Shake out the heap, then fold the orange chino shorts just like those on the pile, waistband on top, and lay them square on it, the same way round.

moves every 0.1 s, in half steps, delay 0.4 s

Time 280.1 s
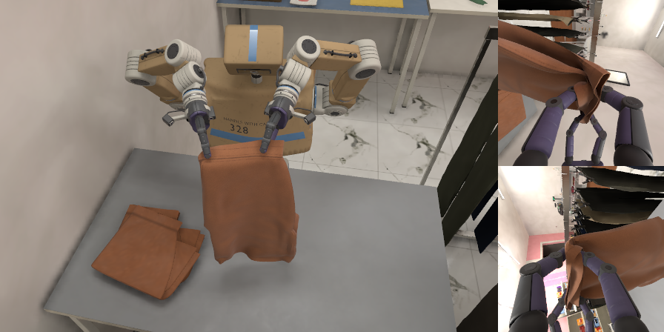C548 R470668406524530408498595531002t500474646i500493643e413666500 L502667407464528411502405469001t500526646i500508642e575661492

hold
hold
hold
hold
hold
R505500512 L506500510500502500500
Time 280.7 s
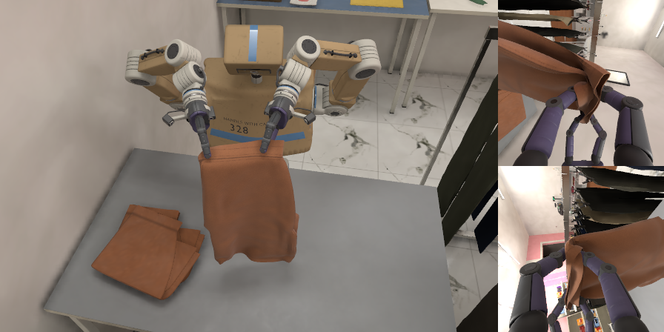C548 R470668406524530408498595531002t500474646i500493643e413666500 L502667407464528411502405469001t500526646i500508642e575661492

R511502522503502499500 L513500518503502499500e517506493
R518502534505504498500 L520502526507504499500e526510489
R524504542507506499500 L526504532507504499500e532512487
R528510546509506500500 L530508534509506500500e538514488
R528512546510506498500t500514495i500487492 L531510536510506498500
R528514546510506498500t500517494i500484489 L531512536510506498500
R527514548510506498500t500520493i500480487 L530512538510506498500
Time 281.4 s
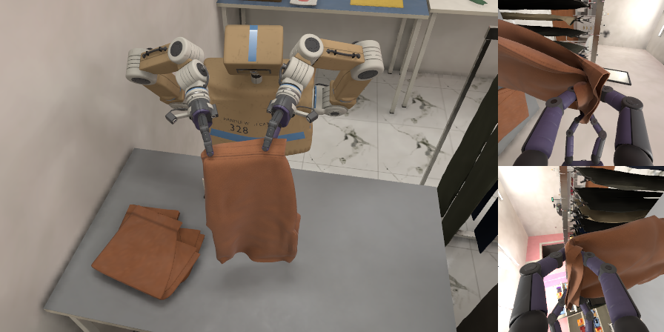C548 R471668409523532408499595532002t500474646i500493643e414665501 L504667410462530412501406467001t500526646i500508642e578662492

R529514549510506498500t500522491i500477483e530484520 L530514538510506498500
R528516546510506498500t500525490i500474480e531482527 L530514538510506498500
R528516546510506498500t500527488i500472477e531482532 L531516536510506498500
R528518546512504499500e532486530 L531516536512506499500
R527518543512504499500e533490524 L529516535512506499500
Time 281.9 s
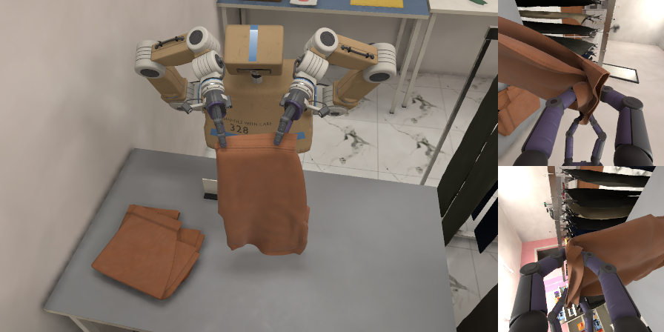C548 R479672420518539410502592540002t500475646i500493643e421662505 L512671419458537417498408460001t500526646i500508642e588664492

R527520543512506499500e533490524 L529518535513506498500e536510514
R527520543513506498500e531490523 L529520535513506498500e533508515
R527522543513504496500e527494518 L529522535513504496500
R526524541513502496500 L528524533513502496500
R524526540513502496500 L526524532513502496500
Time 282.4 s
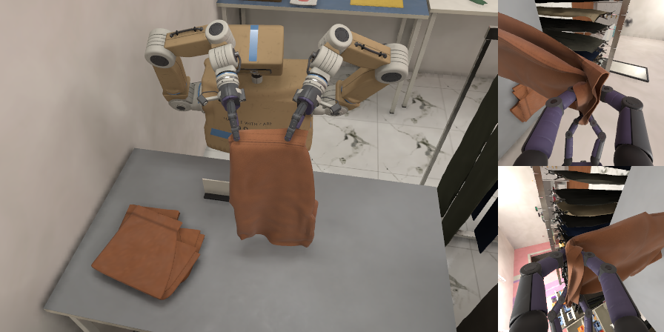C548 R486677431515547413505588548001t500475646i500493643e429658513 L519676428454544423495412452001t500526646i500508642e598666494

R524524537513504496500e521498511 L525524531513502496500
R523524534511504497500e521496516 L523524530513502496500
R517520529511502497500e516498513 L519518524511502497500
R511514522 L513514518508502497500
R503506511505500498500 L506506510
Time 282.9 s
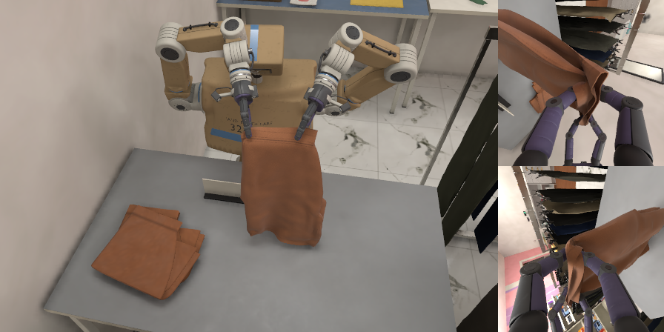C548 R494684441513556418509582557001t500475646i500493643e436656517 L526683436452554430491418443001t500526646i500508642e605669497

R499500506
hold
hold
hold
hold
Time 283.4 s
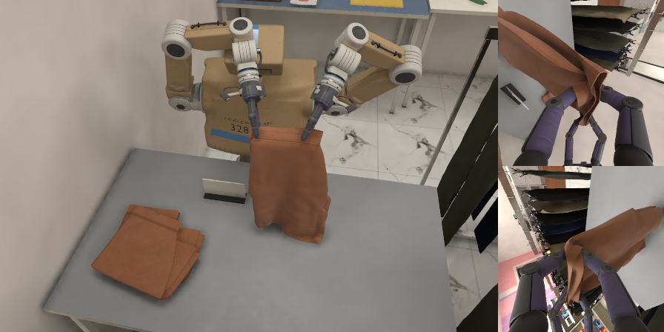C548 R499689447513561422512577563001t500475646i500493643e440656520 L531688441452560436488423437001t500526646i500508642e609671499

hold
hold
hold
hold
hold
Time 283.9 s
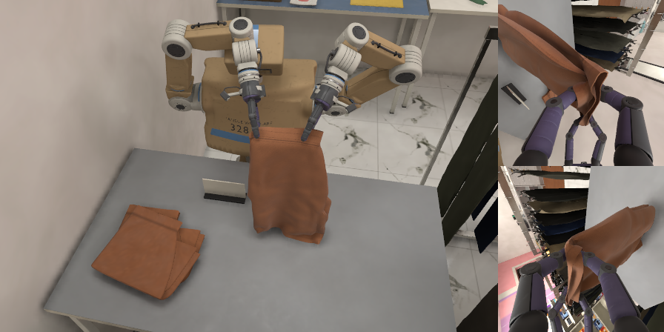C548 R499690448513562422512577563001t500475646i500493643e440656520 L531688441452560436488423437001t500526646i500508642e609671499

hold
hold
hold
hold
hold
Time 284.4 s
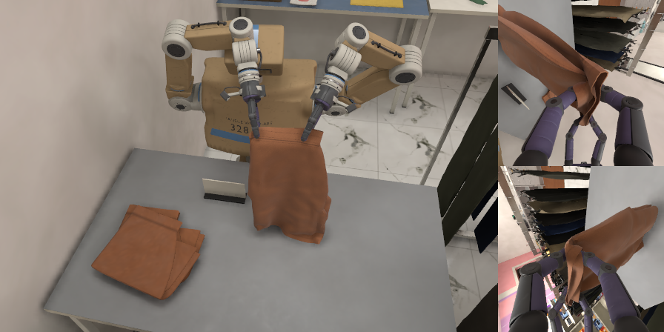C548 R499690448513562423512577563001t500475646i500493643e440656520 L531688441452560436488423437001t500526646i500508642e609671499

hold
hold
hold
hold
hold
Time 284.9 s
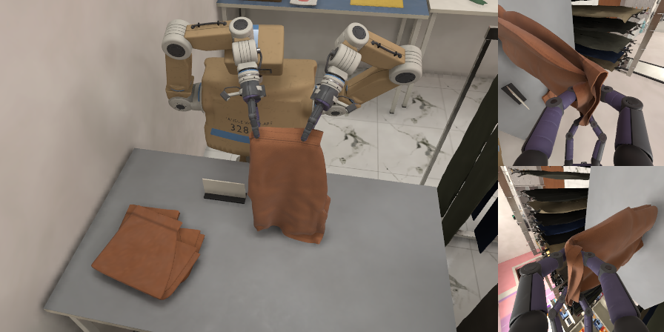C548 R499690448513562423512577563001t500475646i500493643e440656520 L531688441452560436488423437001t500526646i500508642e609671499

hold
hold
hold
hold
R495502493 L499502493
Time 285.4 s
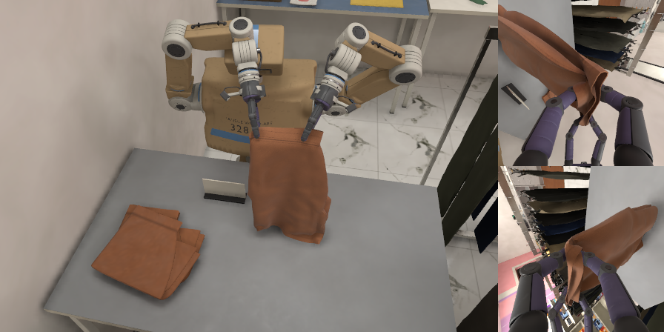C548 R499690448513562423512577563001t500475646i500493643e440656520 L531688441452560436488423437001t500526646i500508642e609671499

R495508484 L498508483
R494514472501500498500 L497516471503500499500
R492518464 L494518463
R491516457 L493514458
R490510454 L493510453497498501500
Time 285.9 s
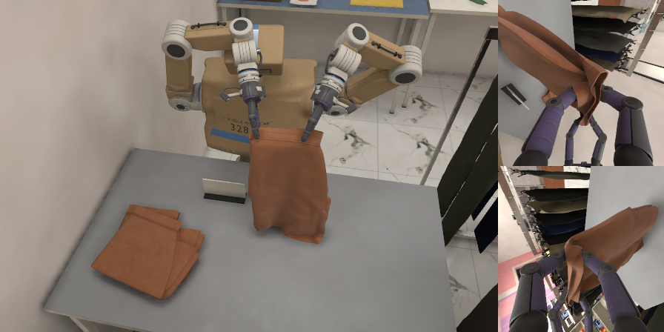C548 R498690447513562422512577563001t500475646i500493643e440656519 L531688440452560436487423437001t500526646i500508642e609671498

R490506450497500501500 L493506449
R491504448 L494504447496498500500
R490504445496500500500 L493502444
R489502447496500500500 L494504447495500502500
R489502447496498500500 L492502446
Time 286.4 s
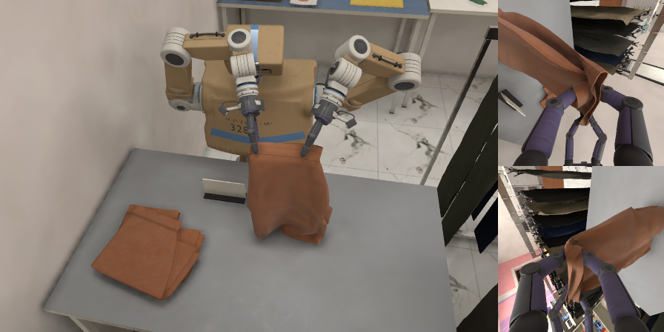C548 R497694436513562423512576564001t500475646i500493643e440658513 L530693430453561437487424436001t500526646i500508642e607673493

R491502448496498500500 L494502447495498502500
R488504449496500500500 L492504446495498502500e483506480
R487506451493500501500 L492506451495498502500
R490510450 L494510452495498502500
R489514452493498501500 L494514452493498501500
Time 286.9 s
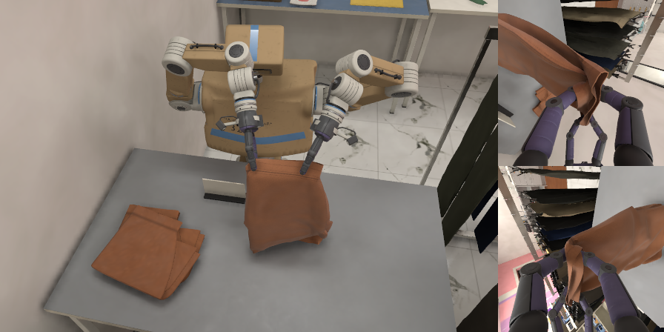C548 R496696422513561421512578562001t500475646i500493643e442662506 L528694416452559435487422438001t500526646i500508642e604675487

R489518452493498501500 L494518452493498501500
R488518453493498501500 L493518453493498501500
R487520455493500501500 L492518455495498502500
R489520460 L493518461495498502500
R490516468496498500500 L493516469495498502500
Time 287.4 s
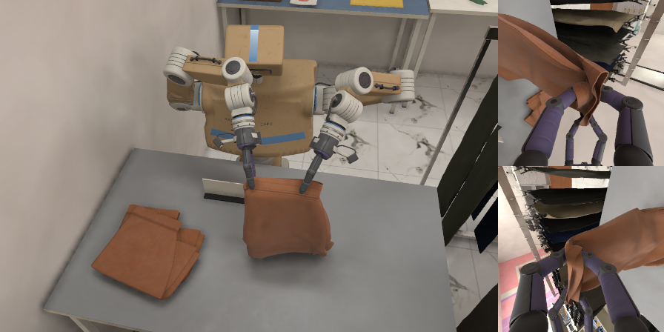C548 R494699409513558419510580559001t500475646i500493643e443666500 L527698403452556432489420441001t500526646i500508642e600677482

R491510478496498500500 L496512478
R492504489 L497504489497498501500
hold
hold
L500496500
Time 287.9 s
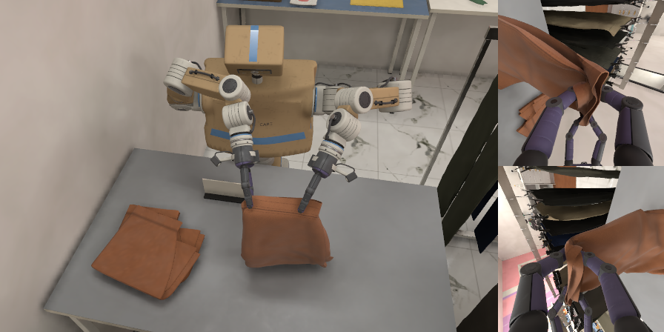C548 R493705398513555417509582556001t500475646i500493643e443671494 L525703393452553430490418444001t500526646i500508642e598681476

hold
hold
L499496502
hold
R495496502
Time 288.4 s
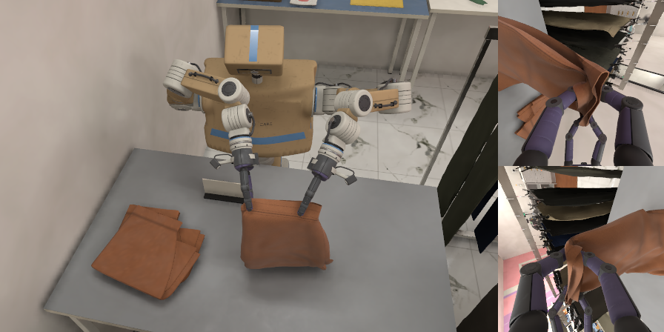C548 R493705398513554417509583555001t500475646i500493643e443672493 L525704392452553430490417445001t500526646i500508642e598682476

hold
hold
hold
hold
hold
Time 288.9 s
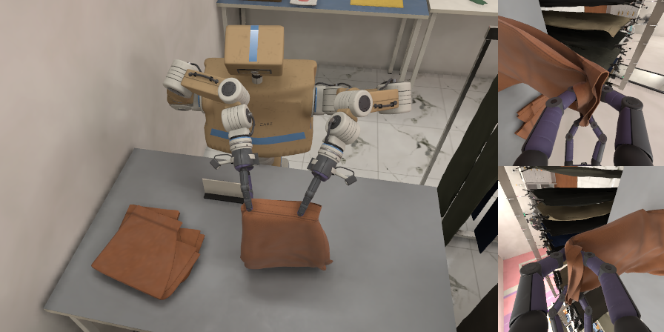C548 R493705397513554417509583555001t500475646i500493643e443672493 L525704392452553430490417445001t500526646i500508642e598682476

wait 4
R494504495 L498504495
R493514487498500499500 L498512487
R490526479 L495524479
R490532477 L493530474497498501500
R489536474497500501500 L492536471
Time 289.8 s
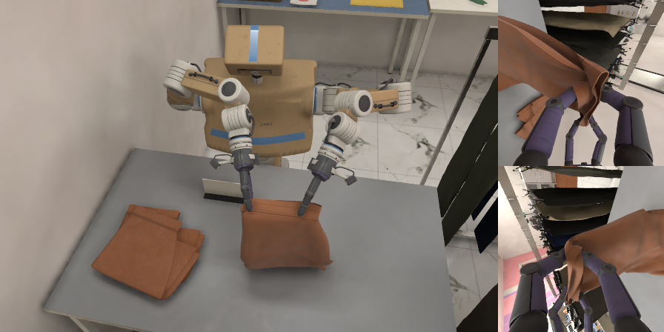C548 R493705397513554417509583555001t500475646i500493643e443672493 L525704392452553430490417445001t500526646i500508642e598682476

R488540471 L492540471
R486544470 L491544470497500501500
R486544470498500499500e497528476 L490542472
R485542472498498499500e496526478 L491544473498498499500
R486544475 L491546475
